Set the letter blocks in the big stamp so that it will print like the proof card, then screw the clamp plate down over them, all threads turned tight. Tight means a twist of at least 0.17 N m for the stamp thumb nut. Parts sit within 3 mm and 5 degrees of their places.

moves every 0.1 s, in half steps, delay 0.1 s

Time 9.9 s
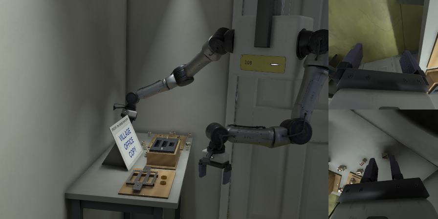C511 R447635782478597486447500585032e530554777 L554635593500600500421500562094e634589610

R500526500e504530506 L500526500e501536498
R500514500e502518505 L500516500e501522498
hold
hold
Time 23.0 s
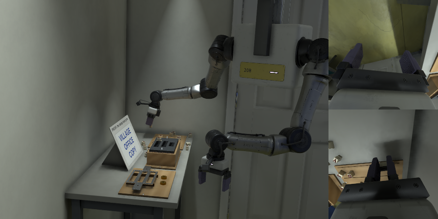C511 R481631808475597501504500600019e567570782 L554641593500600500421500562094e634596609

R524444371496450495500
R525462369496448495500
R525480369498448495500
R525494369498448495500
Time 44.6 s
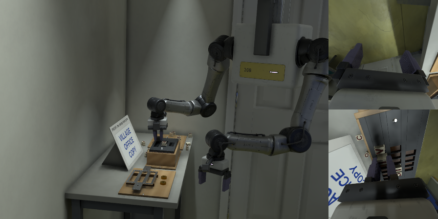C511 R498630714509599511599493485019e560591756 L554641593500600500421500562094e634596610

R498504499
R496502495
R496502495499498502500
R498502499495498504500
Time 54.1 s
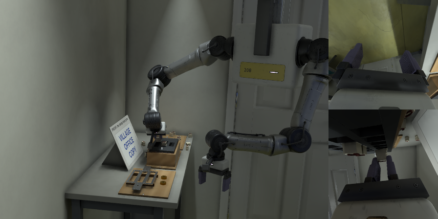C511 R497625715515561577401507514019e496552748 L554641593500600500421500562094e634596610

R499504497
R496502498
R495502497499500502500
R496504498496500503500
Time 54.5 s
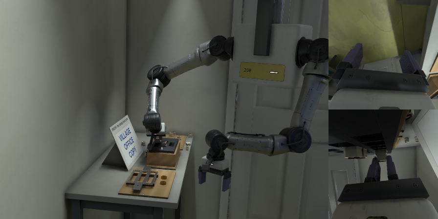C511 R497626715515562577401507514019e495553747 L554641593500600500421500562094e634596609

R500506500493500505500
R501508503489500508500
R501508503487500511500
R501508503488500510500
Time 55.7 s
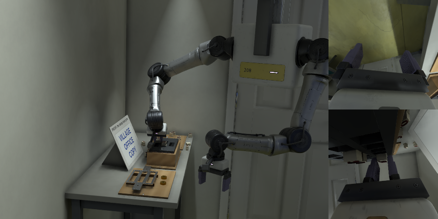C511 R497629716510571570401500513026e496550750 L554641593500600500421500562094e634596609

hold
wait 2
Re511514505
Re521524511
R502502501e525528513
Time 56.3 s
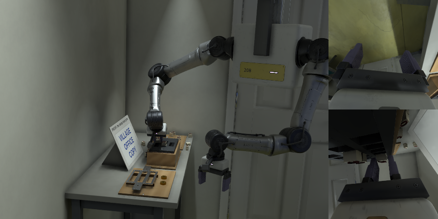C511 R497629715510571570401500513026e496550751 L554641593500600500421500562094e634596609

Re525528513
Re528530512
Re528530512
hold
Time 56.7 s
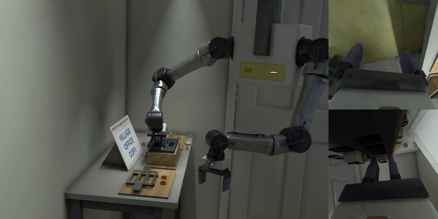C511 R497629715510571570401501514026e502556754 L554641593500600500421500562094e634596609

hold
hold
hold
hold
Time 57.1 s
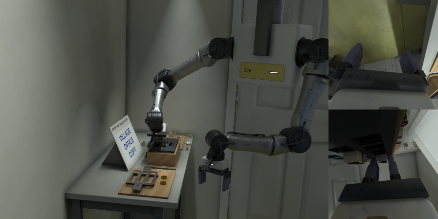C511 R497629716510571570401500513026e504558755 L554641593500600500421500562094e634596609

R500498500 L500498500
R500488500e504492500 L500488500e500486500
R500472500e504476500 L500472500e500470500
R500456500e502460501 L500456500e500458500
R499446502e496452503 L500448500e500456500
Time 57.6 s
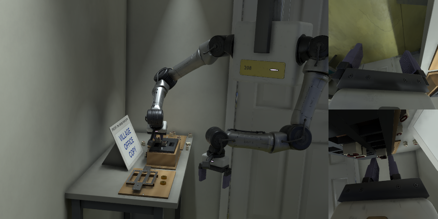C511 R498625715510571570401500513026e504556755 L554637593500600500421500562094e634593609

R499448502e497452501 L500450500e500456500
R500454500e498454499 L500452500e500456500
R501458498e501458498 L500456500e500456500
R500458500e501458498 L500458500e500456500
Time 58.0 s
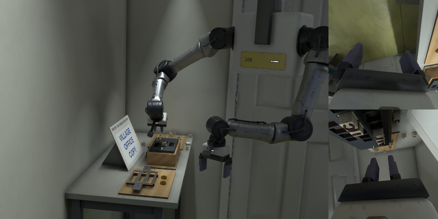C511 R497615716510571570401500513026e504546756 L554626593500600500421500562094e634584609

R500466500e504462497 L500466500e499456502
R500480500e502476496 L500482500e499468502
hold
hold
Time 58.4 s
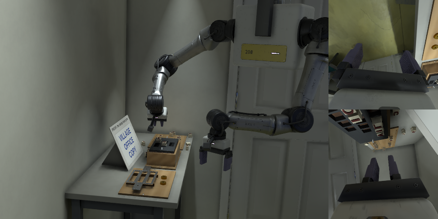C511 R497609715510571570401500513026e504539755 L554621593500600500421500562094e634576610

hold
hold
R495500506497500501506
R489502517495502502500e489472512
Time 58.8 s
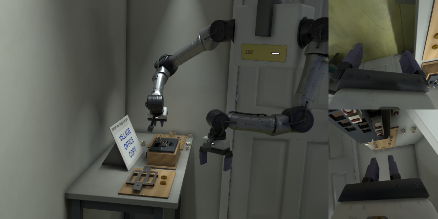C511 R497609715510571570401500513026e504539755 L554621593500600500421500562094e634576610

R478502534487506503500
R466502548479510505500
R455504565470512505500
R447506576465514507500
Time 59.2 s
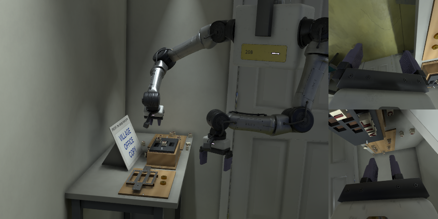C511 R492610723511579561402500518032e502530760 L554621593500600500421500562094e634576610

R442514583463516510500
R439524583462516512500
R440540582462516512500
R438554581462516512500
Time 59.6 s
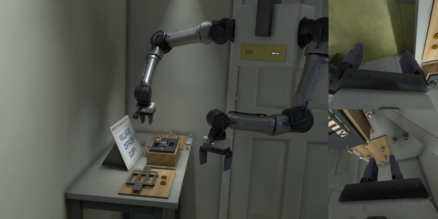C511 R480614740511592537404500529032e498507766 L554621593500600500421500562094e634576610

R438568581463516515500
R440574582465514516500
R448578570470512514500
R457576557476510512500
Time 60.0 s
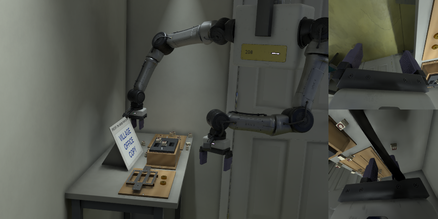C511 R467628757505599512408500539032e500509768 L554621593500600500421500562094e634576610

R472566537482508509500
R486554522490504506500
R494538508495502504500
R501526498
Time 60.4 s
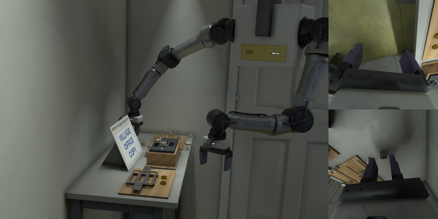C511 R461640765500600501410500544032e509527770 L554621593500600500421500562094e634576610

hold
hold
hold
hold
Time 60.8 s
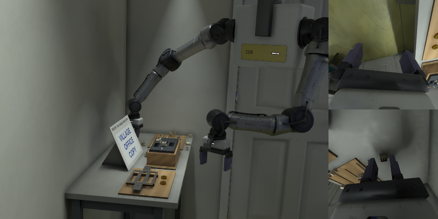C511 R461642764500600500410499544032e510531769 L554621593500600500421500562094e634576610

R500510500500502500500
R500520500498504499500
R501528498
R500528500
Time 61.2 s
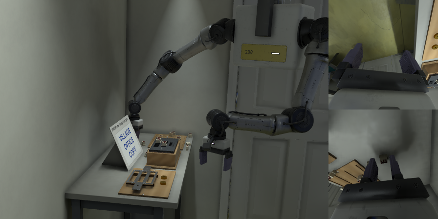C511 R461645764500600500411500546032e511533768 L554621593500600500421500562094e634576610

R499528502
R500524500
R501518498
R500510500
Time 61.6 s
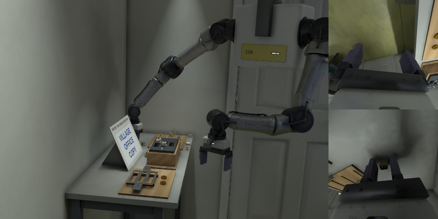C511 R461650764500600500411500546032e513540764 L554621593500600500421500562094e634576610

hold
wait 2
R500500500500500500468
hold
hold
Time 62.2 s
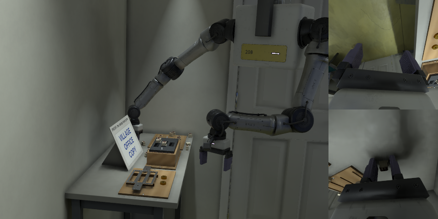C511 R461651764500600500411500546031e513542763 L554621593500600500421500562094e634576610

hold
hold
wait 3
R500492500
R500480500
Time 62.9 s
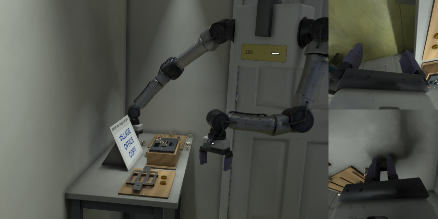C511 R461651764500600500411500546019e513542763 L554621593500600500421500562094e634576610

R505460498
R513444493500498500500
R532426481503496499500
R552416464502492496500
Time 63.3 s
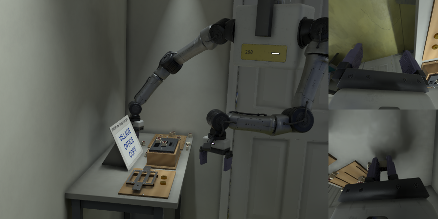C511 R462644764500600500411500545019e511532769 L554621593500600500421500562094e634576610

R577416443503490495500
R592424426501488494500
R596442414502488492500
R590460412502486492500
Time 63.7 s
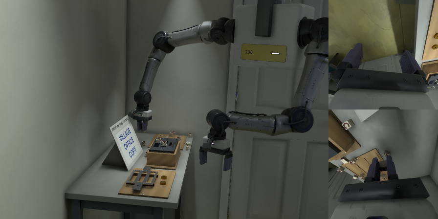C511 R476627753501600502408500539019e499504769 L554621593500600500421500562094e634576610

R580480406504486493500
R567492400503486495500
R558498392503486495500
R548498390504486497500
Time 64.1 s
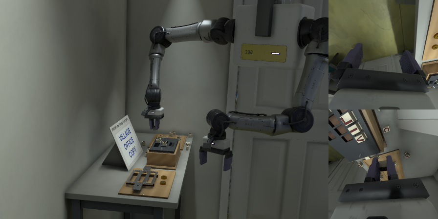C511 R493622735505600505405504530019e498502767 L554621593500600500421500562094e634576610

R535500383504486497500
R527502381505486496500
R518502386505488496500
R510504397502490496500
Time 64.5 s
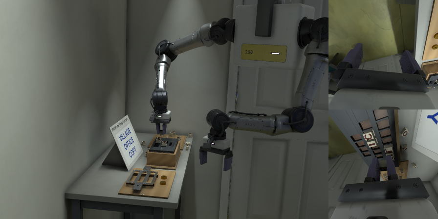C511 R502622711508599509402506520019e506522769 L554621593500600500421500562094e634576610

R505514424501492498500
R501524449
R499528475500498500500
R500524491
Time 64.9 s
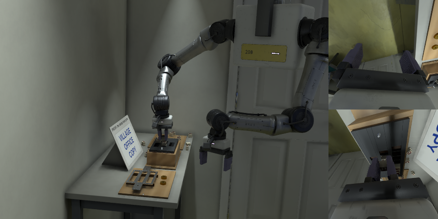C511 R504624694509599511401507515019e509539761 L554621593500600500421500562094e634576610

R500516500
R499508502
hold
R500502500
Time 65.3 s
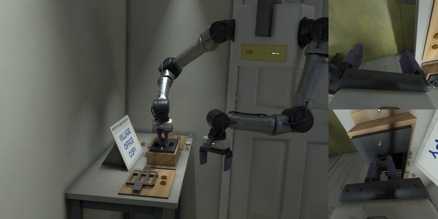C511 R504628693509599511401507514019e510542759 L554621593500600500421500562094e634576610

hold
R500500500
hold
R500504500
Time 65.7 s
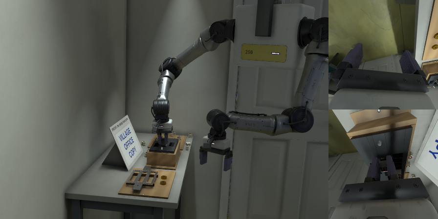C511 R504628693509599511401507514019e510543759 L554621593500600500421500562094e634576610

R500508500
R502510501
R499510502502500501500
R499508502
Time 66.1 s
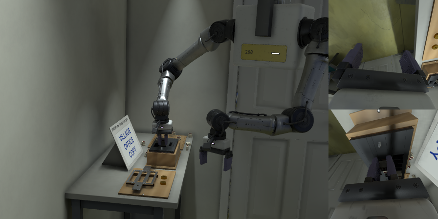C511 R504629693509599511401507514019e511543759 L554621593500600500421500562094e634576610

R498504499
R496502498
R496502495
R497504496497500501500
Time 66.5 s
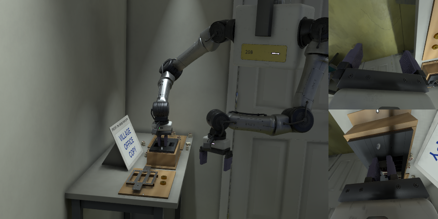C511 R503630693508599511401507515019e511544758 L554621593500600500421500562094e634576610

R498504499494500504500
R499506502489500508500
R499508502487498511500
R501508503487498511500
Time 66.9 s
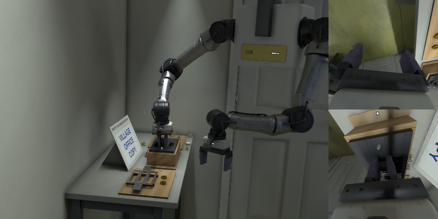C511 R503631693505600506401504514019e512544759 L554621593500600500421500562094e634576610

R501506503489500508500
R499504502493500505500
R500504500498500504510
R500502500500500500507
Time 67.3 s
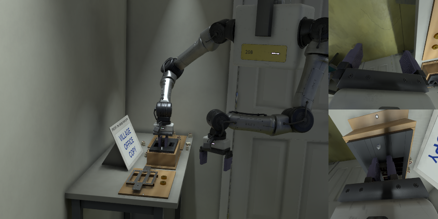C511 R503632693500600500401500513019e513543762 L554621593500600500421500562094e634576610

hold
R500502500500500500500
hold
hold
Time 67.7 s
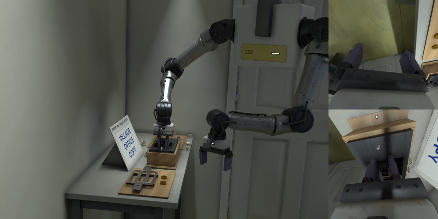C511 R503633693500600500401500513026e513543762 L554621593500600500421500562094e634576610

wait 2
R500490500
R500478500
R499466502
R501464503500502500506
